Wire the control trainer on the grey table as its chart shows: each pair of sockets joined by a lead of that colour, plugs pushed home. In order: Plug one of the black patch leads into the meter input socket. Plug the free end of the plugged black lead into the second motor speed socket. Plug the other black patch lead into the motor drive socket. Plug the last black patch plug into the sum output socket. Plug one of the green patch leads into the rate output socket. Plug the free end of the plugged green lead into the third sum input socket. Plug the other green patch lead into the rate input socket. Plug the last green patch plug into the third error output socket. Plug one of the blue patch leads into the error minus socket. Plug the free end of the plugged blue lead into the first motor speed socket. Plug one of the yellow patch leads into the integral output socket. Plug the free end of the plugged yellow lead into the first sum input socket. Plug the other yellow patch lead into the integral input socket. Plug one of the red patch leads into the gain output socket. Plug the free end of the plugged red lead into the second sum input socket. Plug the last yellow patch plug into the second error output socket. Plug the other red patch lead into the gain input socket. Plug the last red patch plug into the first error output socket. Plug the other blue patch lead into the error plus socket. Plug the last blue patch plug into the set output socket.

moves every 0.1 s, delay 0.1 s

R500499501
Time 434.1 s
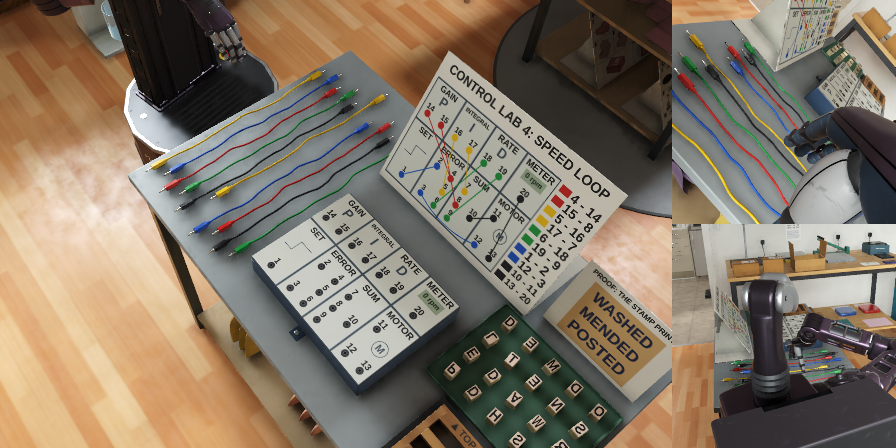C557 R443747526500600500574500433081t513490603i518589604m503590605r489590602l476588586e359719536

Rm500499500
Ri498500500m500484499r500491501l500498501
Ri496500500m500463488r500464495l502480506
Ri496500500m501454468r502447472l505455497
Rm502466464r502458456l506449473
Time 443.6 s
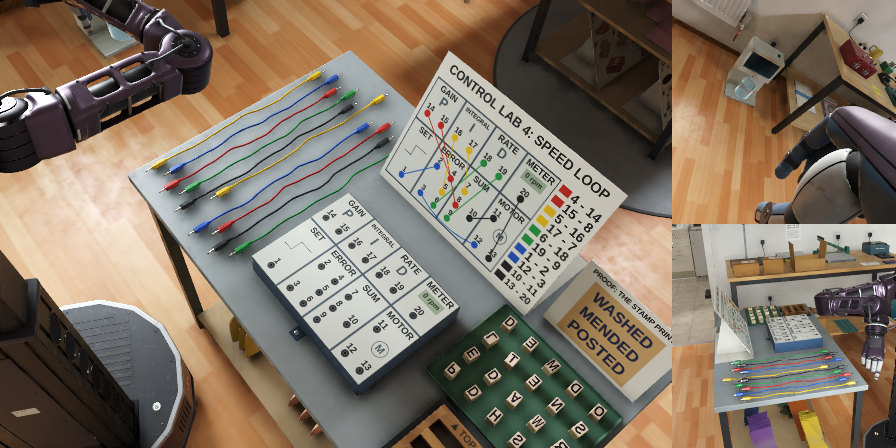C557 R374737532500600500480500598013t513522605i513557605m505537562r492534556l482533550e434709473

B479474535
B481477531
B483479529
B484482525
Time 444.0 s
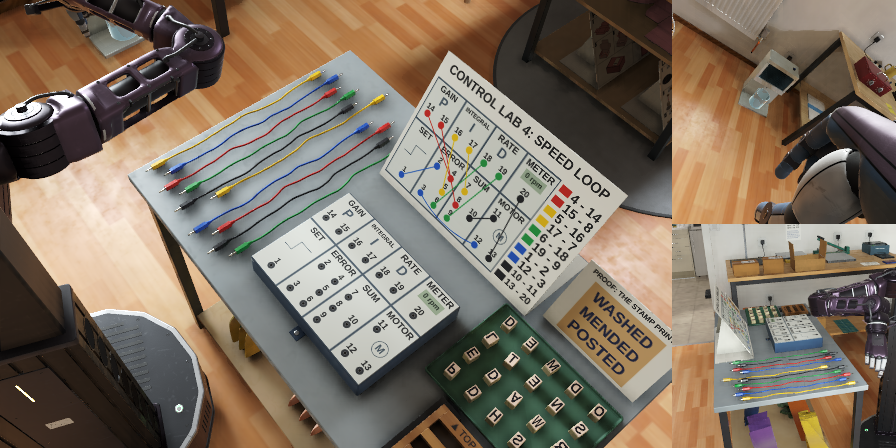C557 R373738528500600500470500595013t513522605i513557605m505537562r492534556l482533550e439709477

B486484522
B489486518
B491489515
B493492511
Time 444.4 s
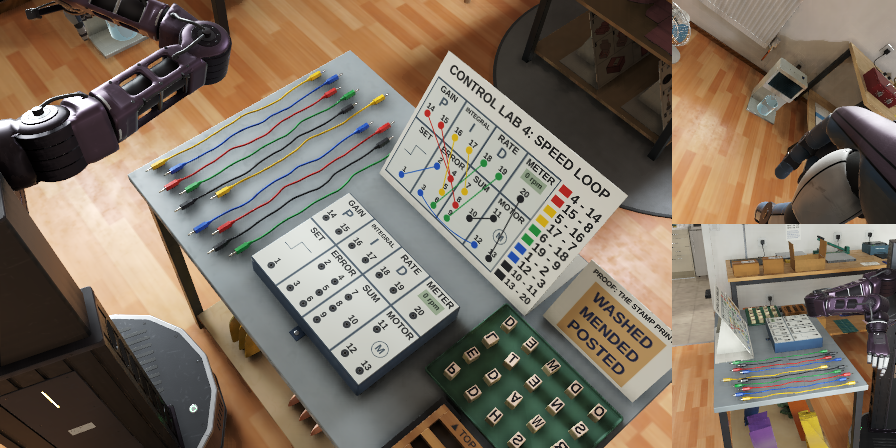C557 R372738526500600500463500593013t513522605i513557605m505537562r492534556l482533550e442709479

B495495508
hold
hold
hold
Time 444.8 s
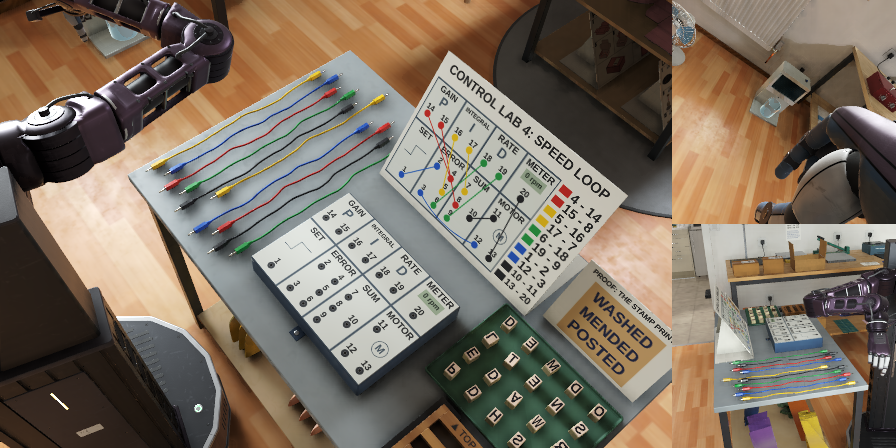C557 R372737525500600500462500593013t513522605i513557605m505537562r492534556l482533550e442709480

hold
hold
hold
hold
hold
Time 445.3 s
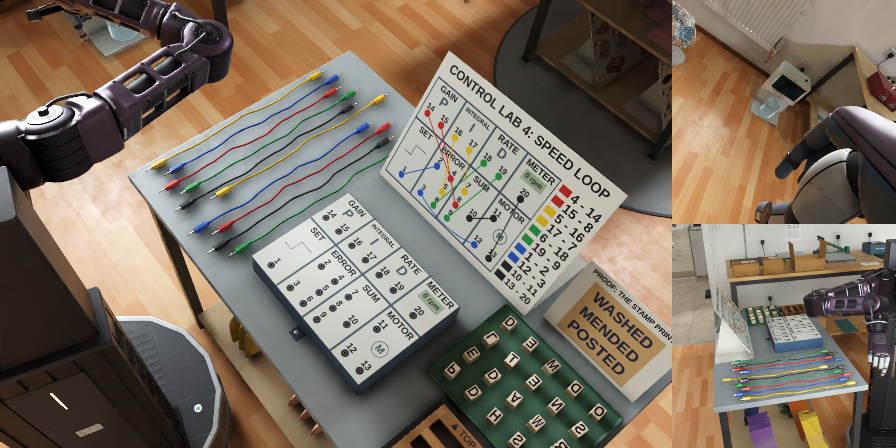C557 R372738525500600500462500593013t513522605i513557605m505537562r492534556l482533550e442709480

R500501500
R503504500500498501500
R507508502500496502500
R511511503501494503500
R515514505502493504500
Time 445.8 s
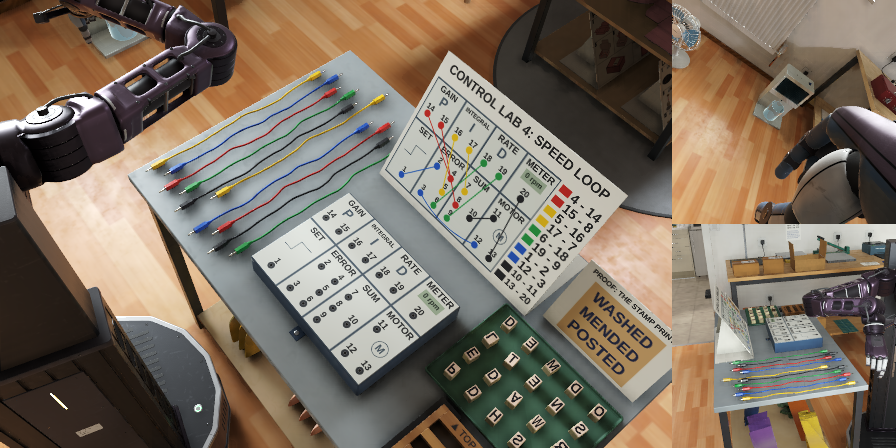C557 R374740526498600500459499591013t513522605i513557605m505537562r492534556l482533550e444709478

R520516506504492504500
R527516507506491505500
R533515508509490505500
R539511508512491504500
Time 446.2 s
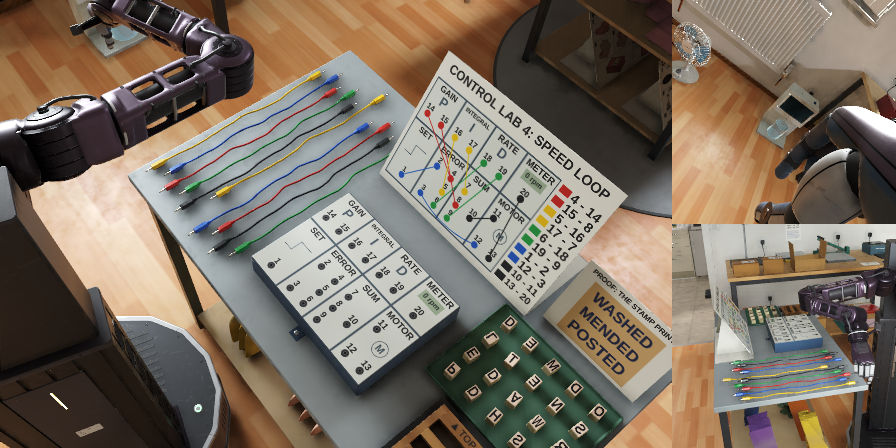C557 R385747530491599508447489584013t513522605i513557605m505537562r492534556l482533550e456707466

R544506509516492502500
R548499509519492499500
R554494509522493496500
R563493507522495493500e512463470
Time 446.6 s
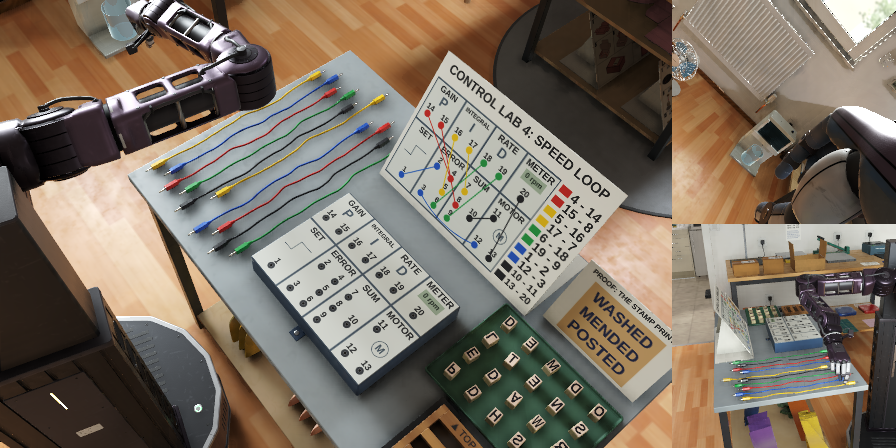C557 R402748533489595528438472573013t513522605i513557605m505537562r492534556l482533550e462700456

R581500501519499488500e507454471
R605510489514505482500e502450473
R626513473508511477500e498453474
R628507457502512476500e494457477
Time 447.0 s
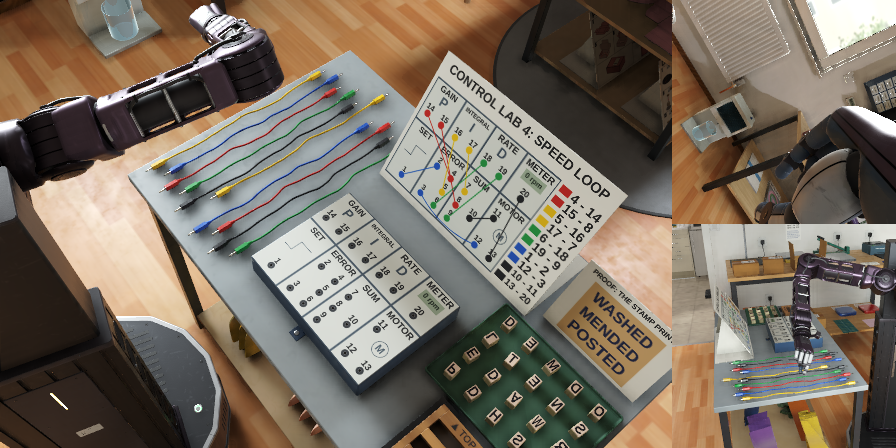C557 R441750532509586550433468567013t513522605i513557605m505537562r492534556l482533550e466683444

R618494450500512477500e491462481
R599484449499510479500e490468485
R580479452498508481500e491475489
R562478459497506484500e492481491
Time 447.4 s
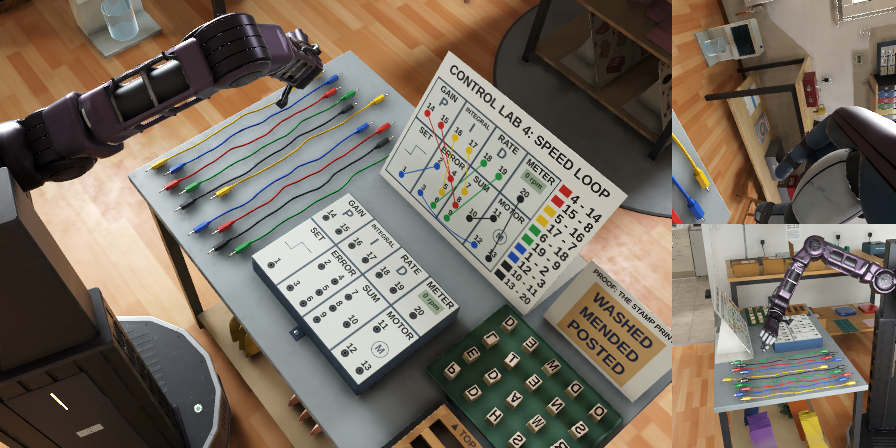C557 R488746511542578546437489577013t513522605i513557605m505537562r492534556l482533550e462666435

R543481468498504489500e494487494
R526487479498503493500e496492497
R512493490499502496500e498496500
Re500500501
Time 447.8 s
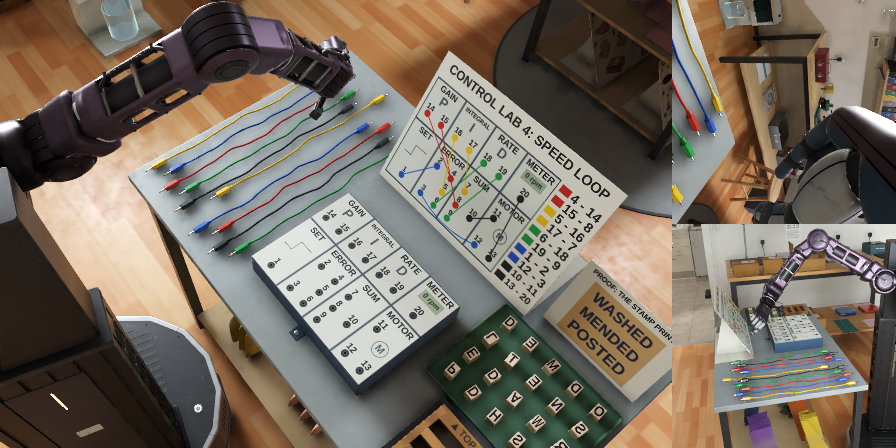C557 R505738498555572542441499580013t513522605i513557605m505537562r492534556l482533550e459659432

hold
hold
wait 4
R498500501
hold
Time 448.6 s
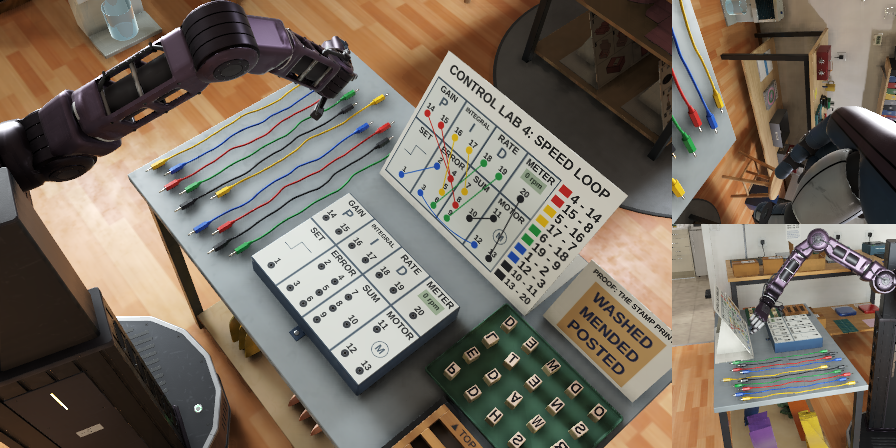C557 R506738498556572541441500581013t513522605i513557605m505537562r492534556l482533550e459659432

hold
hold
R498502500e500504501
R498509500e500511501
R498517500e501519501
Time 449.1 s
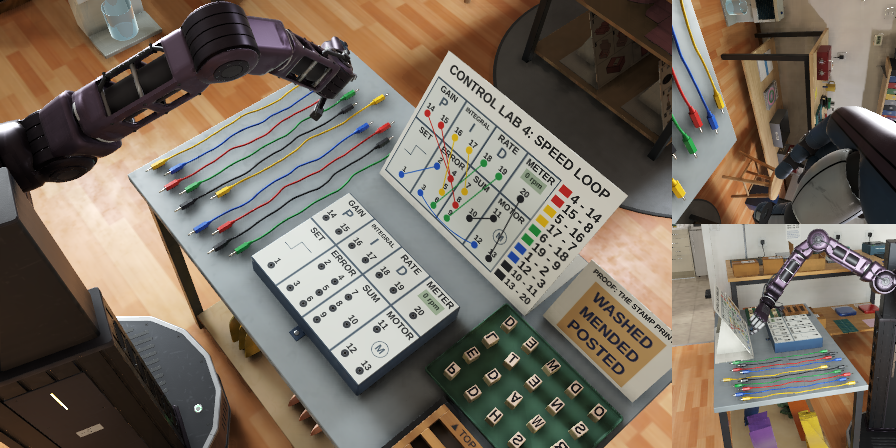C557 R505740498556572541441500581013t513522605i513557605m505537562r492534556l482533550e459661432

R499523500e502524501
R499525500e502525501
R499522500e501523502
R498514500e498518502
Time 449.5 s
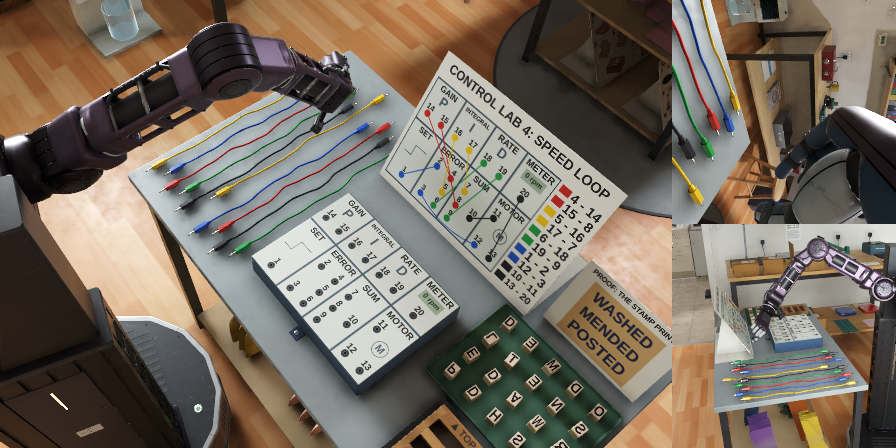C557 R505749498556572541441500581013t513522605i513557605m505537562r492534556l482533550e460668432

Re498509501
hold
hold
hold
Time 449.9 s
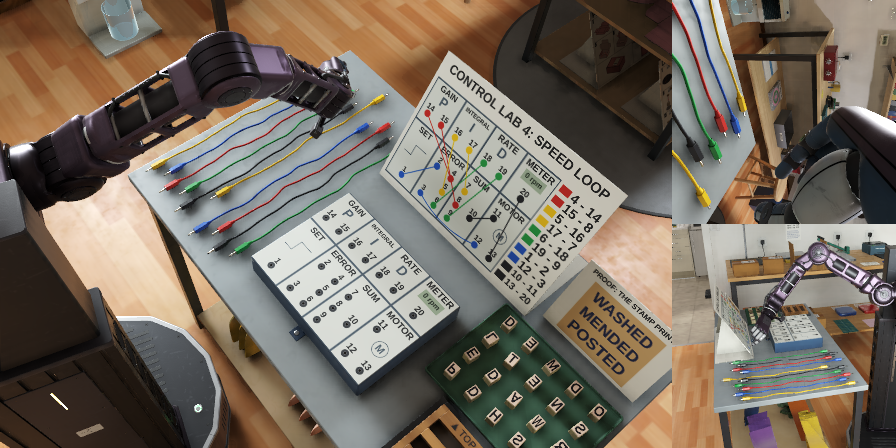C557 R505751498556572541441500581013t513522605i513557605m505537562r492534556l482533550e459672432

hold
R499506506
R498512512500499499500
R497523521501497497500
R497530527501496495500
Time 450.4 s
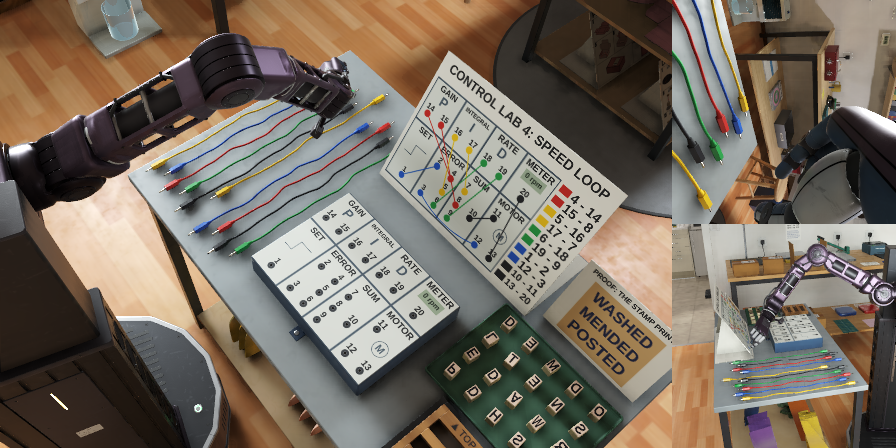C557 R505754501556572541441500580013t513522605i513557605m505537562r492534556l482533550e460674433

R496536528501496494500
R496535524502496495500
R497528516502497496500
R498518508
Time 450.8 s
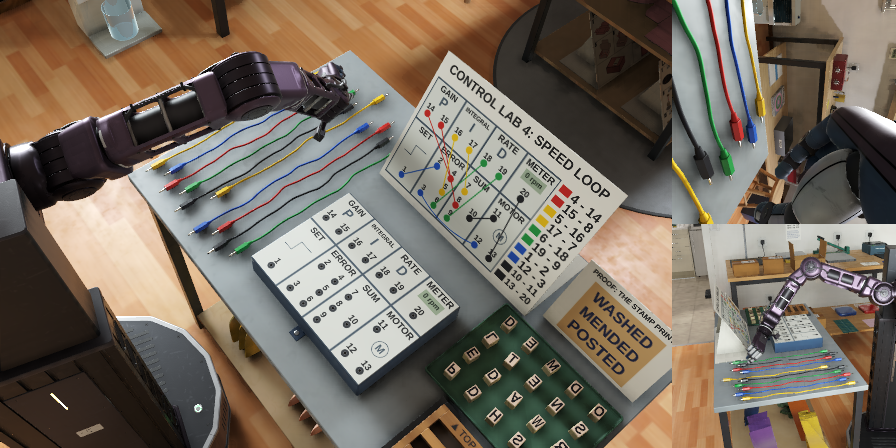C557 R505768511558567546436503577013t513522605i513557605m505537562r492534556l482533550e465688438

R498508502
R498503500
hold
hold
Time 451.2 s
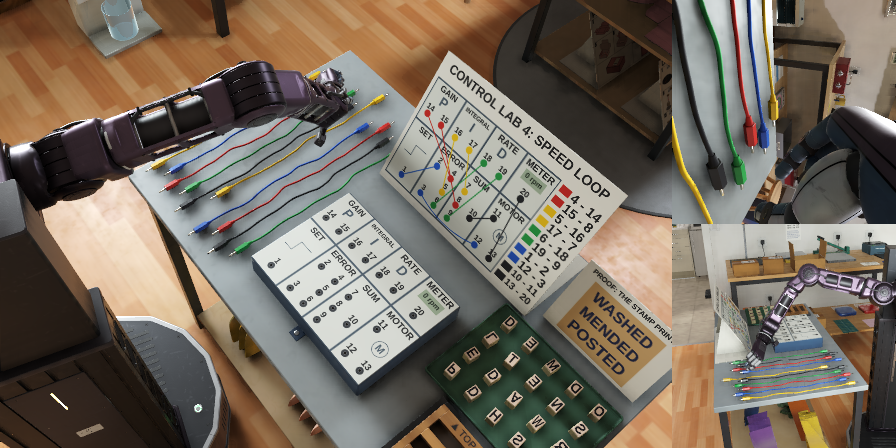C557 R504773514559566547435503576013t513522605i513557605m505537562r492534556l482533550e466693440

R499499500
R499502501500500499500t500504499i500498499
R500507502501499498500t500509498i501493498m500500498r500500498l500500498
R501515504503499497500t500503500i500499500m500499500r500500499l500500499
R501522505504499495500t500505499i500496500m500500499r500500499
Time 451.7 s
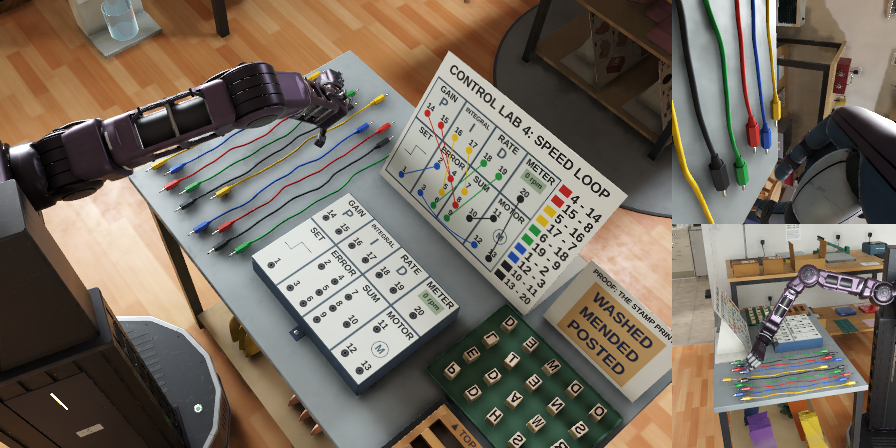C557 R505774514559565548435504576007t513525604i513554604m505537562r492534555l482533550e466695440

R501525504504500495500t500496501i499503501m500500501r500500501l500500501
R500523503503500496500
R500518502502500497500t500495501
R499512500
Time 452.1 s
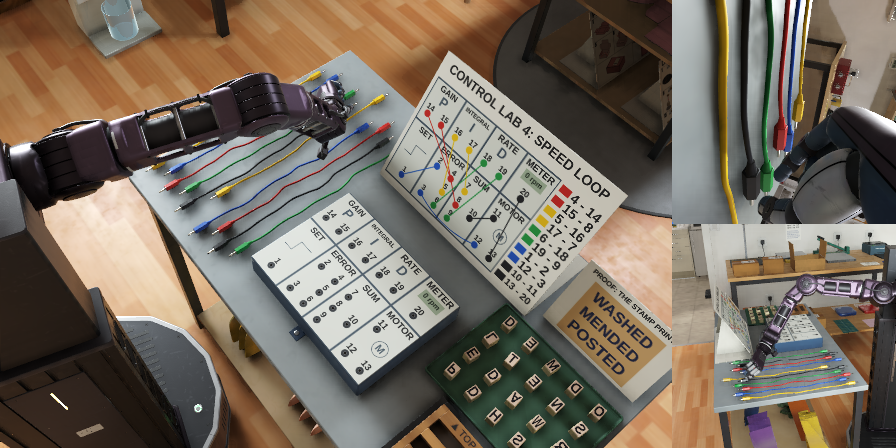C557 R506784516563558552434504575009t513525604i513555605m505537562r492534555l482533550e467705445

R499507500
R498505500l501500500
hold
hold
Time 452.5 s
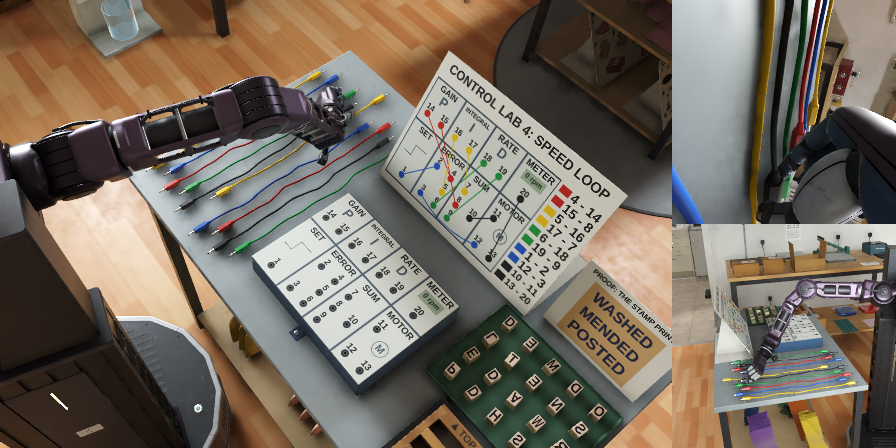C557 R506787516563557552435504576011t512523605i513555605m505537562r492534555l482533550e467707445

Rt502501500
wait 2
R499500499i500501501
R499499498t503501500
R499500497
R498501497
R498502498t503500500
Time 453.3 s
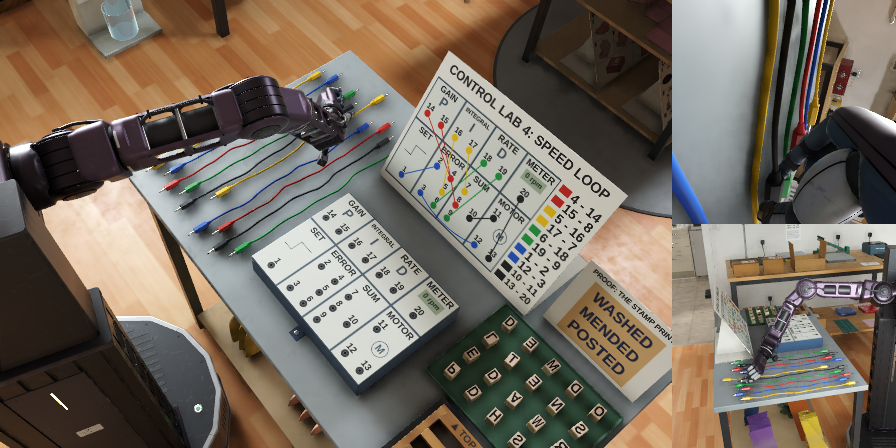C557 R506787516564557552435504576011t512524604i512557606m505537562r492534555l482533550e467707445

hold
Ri500499499
Rt502505500i501492499
Rt501505500i501493499
Ri501494500
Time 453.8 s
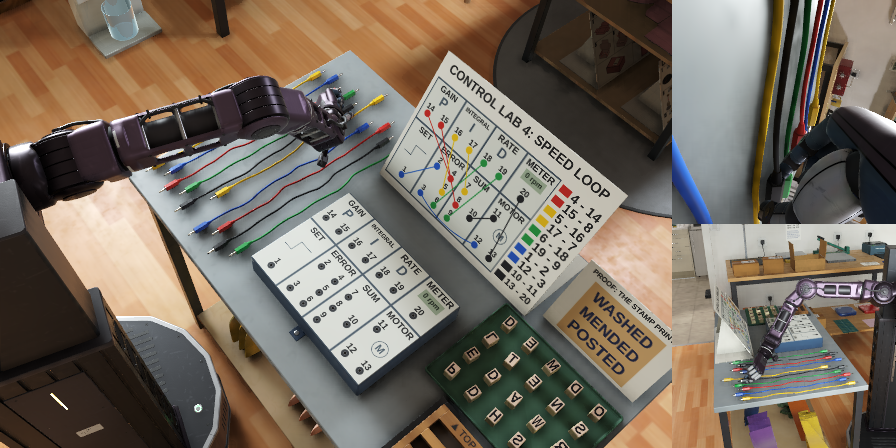C557 R506787515564557552434504575010t511524604i512556606m505537562r492534555l482533550e467707445

Rt502506500i501494500
Ri501494500
Rt501504500i501492500
Rt502507498i502491497
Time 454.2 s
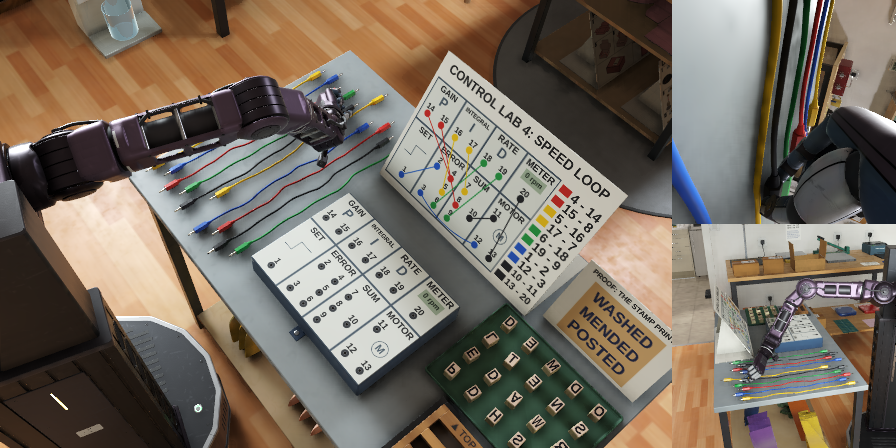C557 R506787515564557552434504575004t511528605i513551607m505537562r492534555l482533550e467707445

Rt502513496i502485495m500500498r500500498l500500498
Rt503518494i504481493m500500497
Rr500500497
Rm500500497l501500498
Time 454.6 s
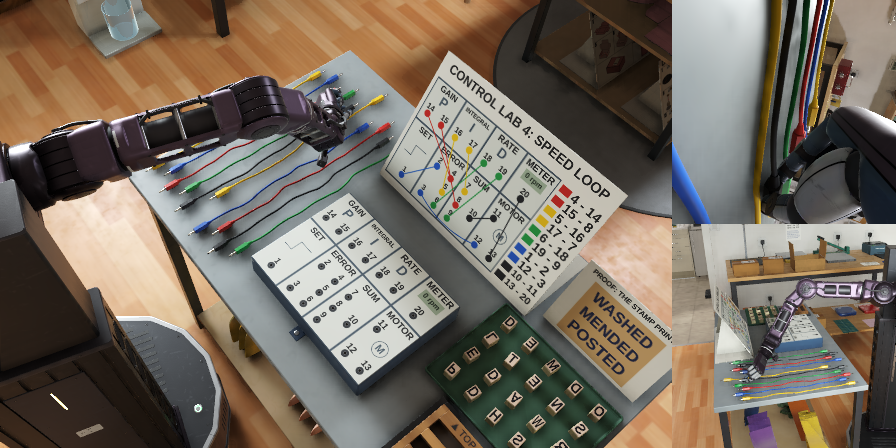C557 R506787515564557553434504575002t512529605i515550607m505537561r492534554l482533549e467707445

Ri497483493r500500498
Rm500500497r500500498l501500498
hold
R500500501500500500500m500500497r500500498l500500498
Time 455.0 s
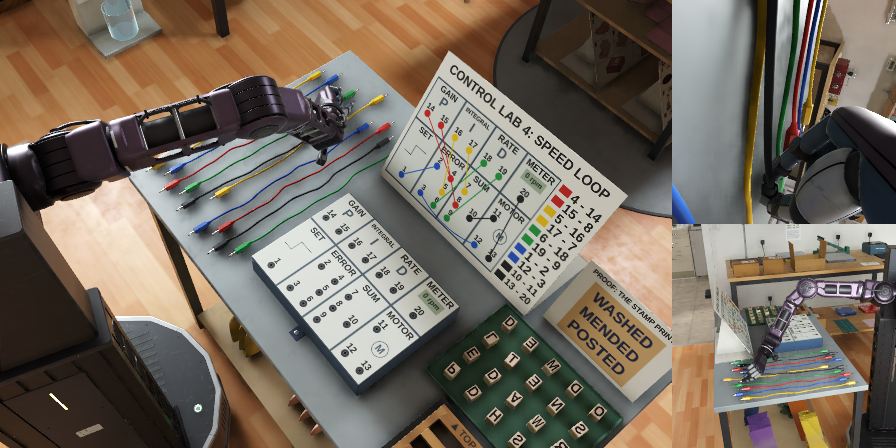C557 R505786516564556553435503576000t507533603i518543605m505537557r492533551l483533546e467707445

hold
Rm500500498r500500498l500500498
hold
Ri498489495m500501498r500501499l500501499
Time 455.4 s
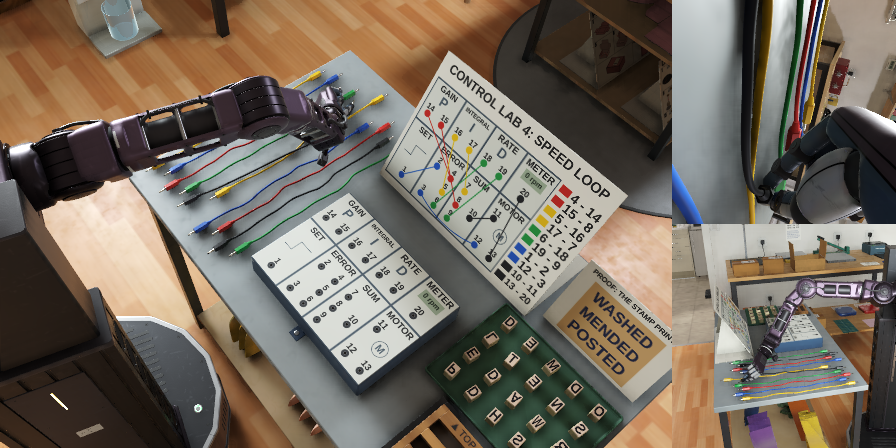C557 R506786516564556553435503576000t507534603i518543605m505537554r492533549l482533544e467706445

Rt506509497i498491496m500501499
Rt502503499i499497499m500500501r500500501l500500501
Rt500496501i502503501r500499501
Rt502485502i501516502m500499504r500499502l500499502
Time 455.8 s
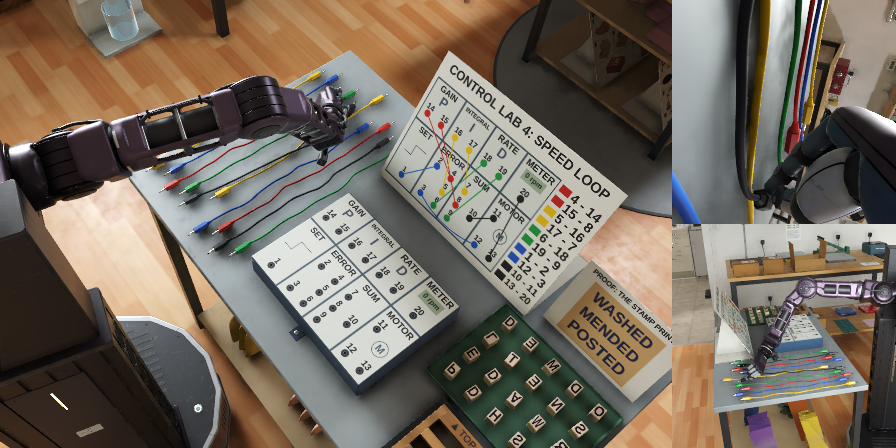C557 R506786516564556553435503576000t507537602i516540604m505538553r492534549l482534544e467706445

Rt505484502i499516501m500499506l501498502
Rt507485501i497512500m500499506r500501504l500500504
Rt509489501i497505500m500500504
Rt509492501i497502500m500501503r500500502l500500502
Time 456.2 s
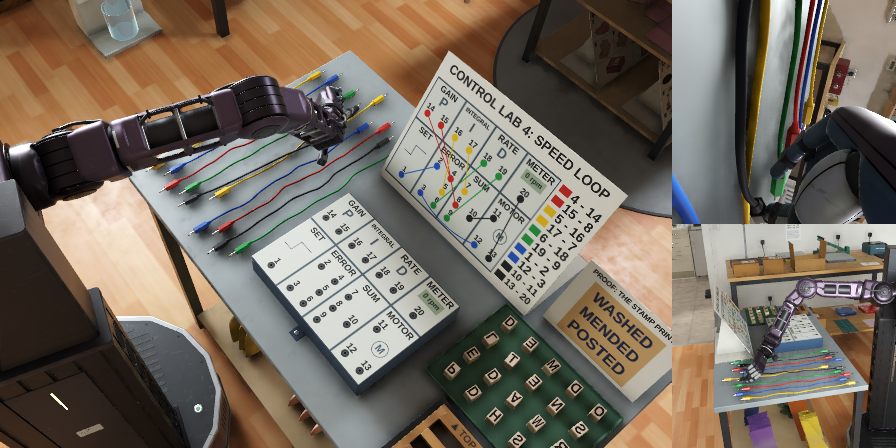C557 R506786516564556553435503576012t508521604i515556605m505536560r492533552l482532548e467706445

Rt509495501r500500502l500500502
Rt509498501i499500500m500500501
Rt509502500
Rt503505500
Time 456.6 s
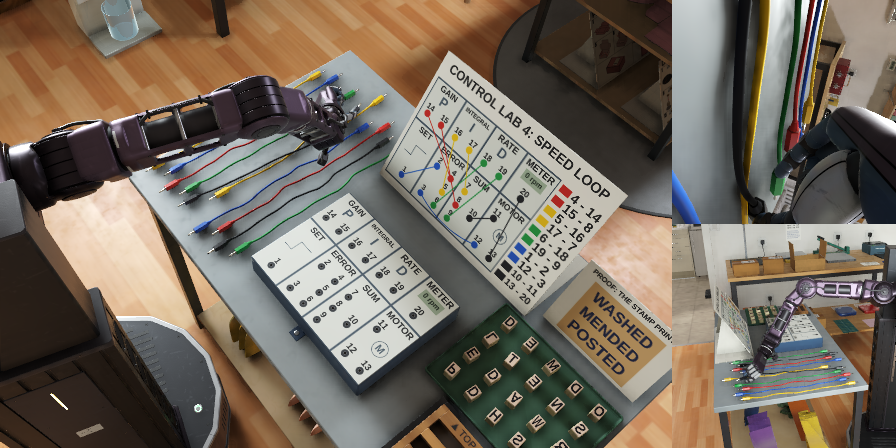C557 R506786516564556553435503576020t514514605i513557605m505537562r492533555l482533550e467706445

Rt499506500
Rt498506500
Rt498505500
Rt498502500
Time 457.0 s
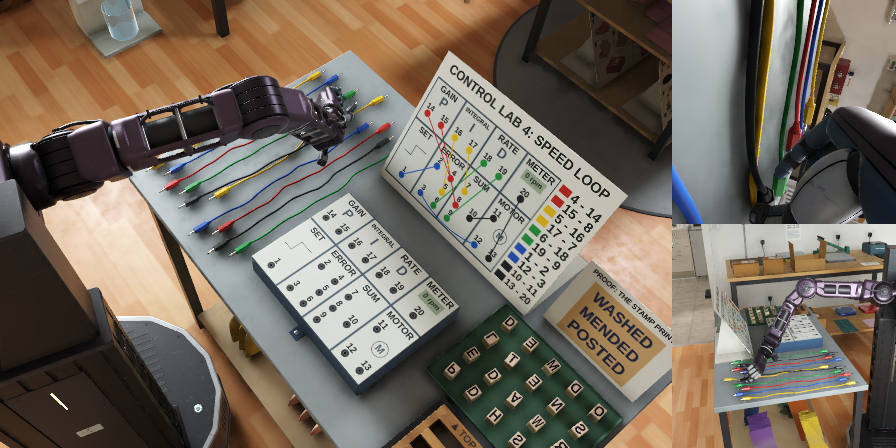C557 R506786516564556553435503576014t515520605i513557605m505536562r492534555l482533550e467706445

Rt498500500
hold
hold
hold
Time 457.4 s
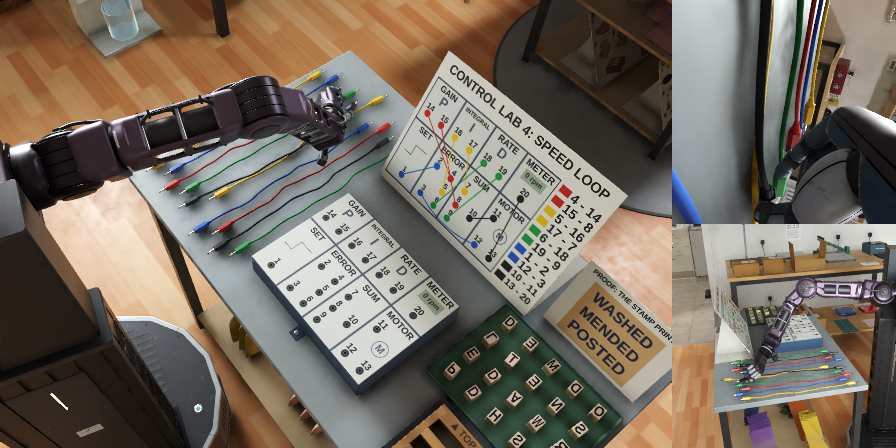C557 R506786516564556553435503576013t513522605i513557605m505536562r492534555l482533550e467706445

hold
hold
hold
hold
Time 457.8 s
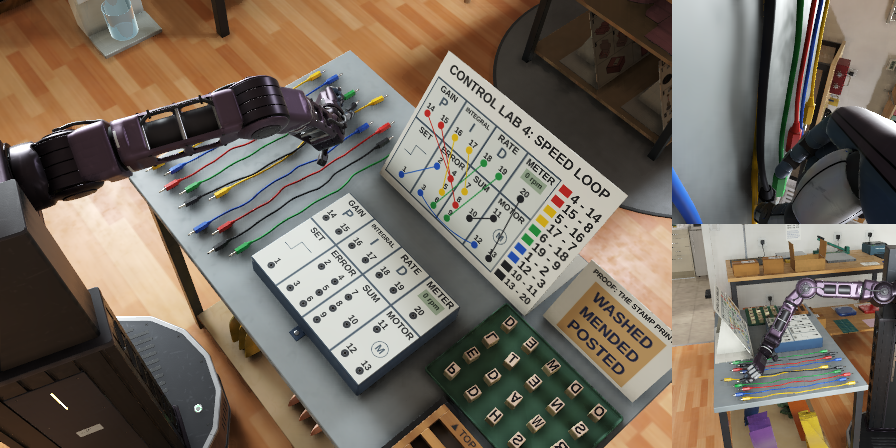C557 R506786516564556553435503576013t513521605i513557605m505536562r492534555l482533550e467706445

R499500498499500500500
R499498497
R498490497498500501500
R497480497497501502500
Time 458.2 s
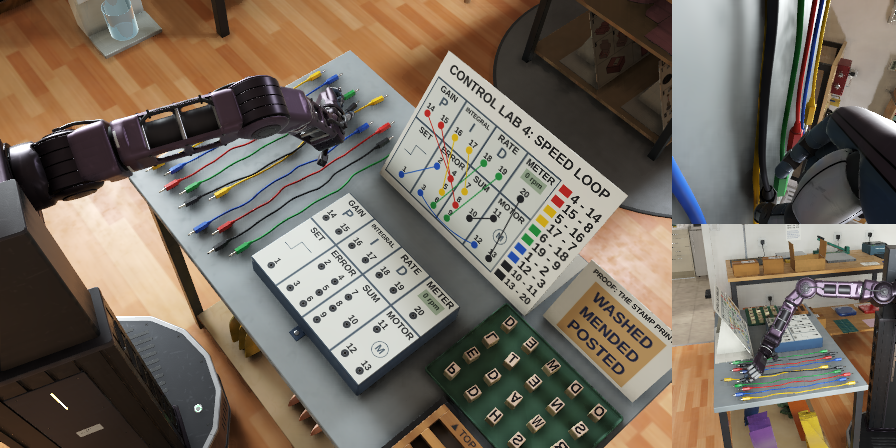C557 R506786515563557552435504576013t513521605i513557605m505536562r492534555l482533550e467706445

R497473496497501504500
R496472495496501505500
R496476496496501504500
R497483497497501503500
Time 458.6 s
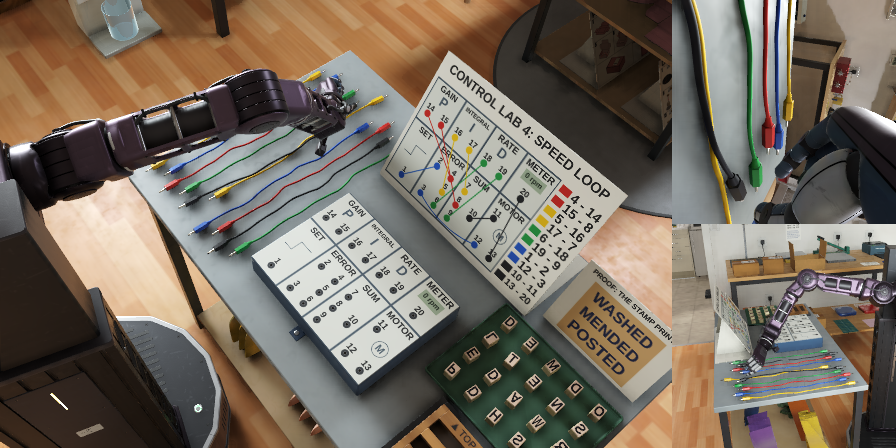C557 R505777513561562549435504576013t513521605i513557605m505536562r492534555l482533550e467697440

R498491499
hold
R498500500
hold
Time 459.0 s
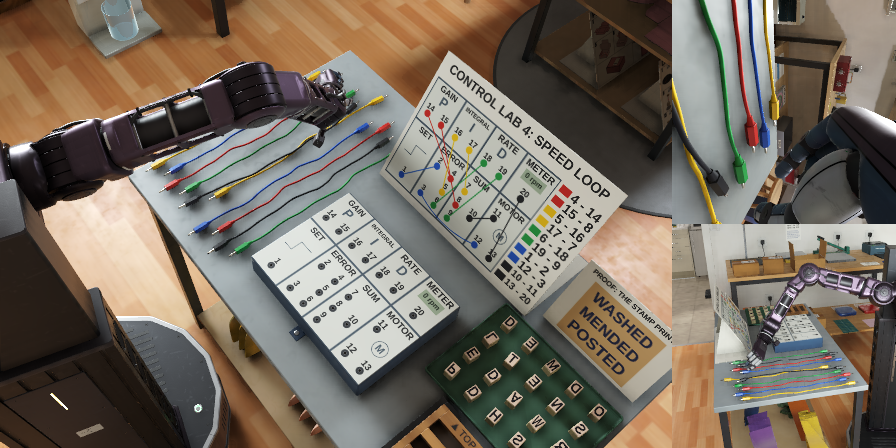C557 R504772513560565546436504577013t513521605i513557605m505536562r492534555l482533550e466693439

hold
R505509504502493498500t500504499i500497499
R511519507504486496500t500508498i501492498m500500498r499500499l500500499
R511529507505483496500t500503500i500498500m500501500r499500500l501500500
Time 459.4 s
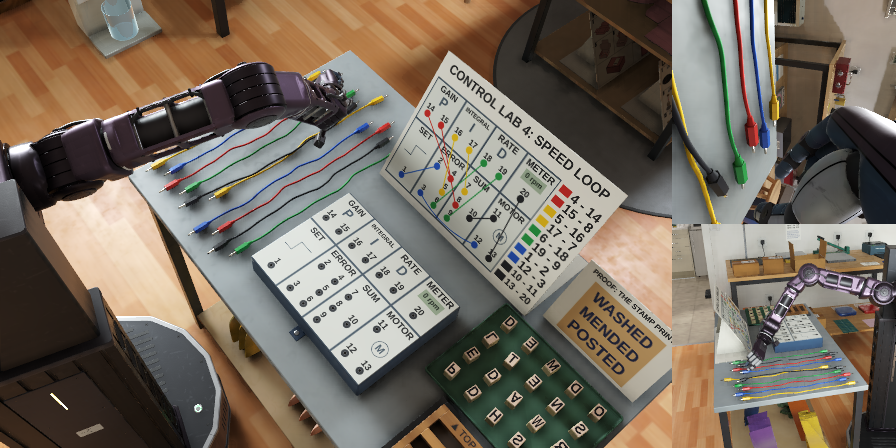C557 R505773513559564549434504575012t513522604i513557605m505536562r492534555l482533550e466695440

R508530505505484496500t500505499i500495499m500500499r500500499l500500499
R502523503504489497500t500497501i499503501m500500501r500500501l500500501
R498514501m500500501
R495507502
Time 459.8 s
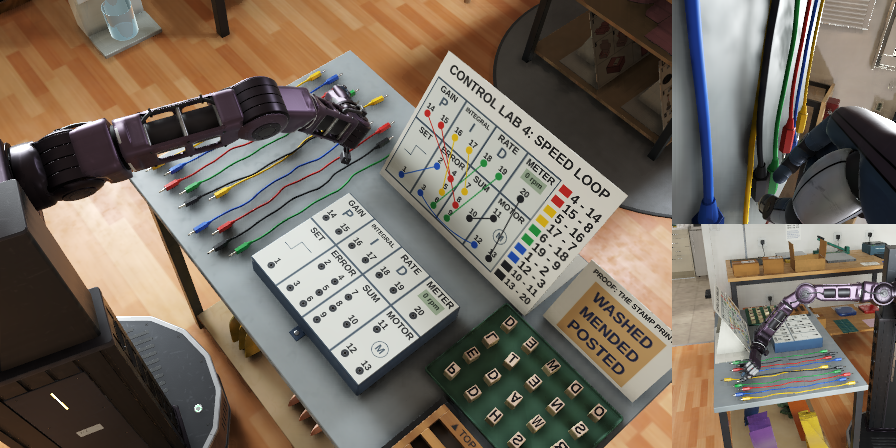C557 R509785516549558565419503559004t513527604i513552604m505536561r492534554l482533550e466711448

R494503503
R493500504t500499500
R493500504
R495502503
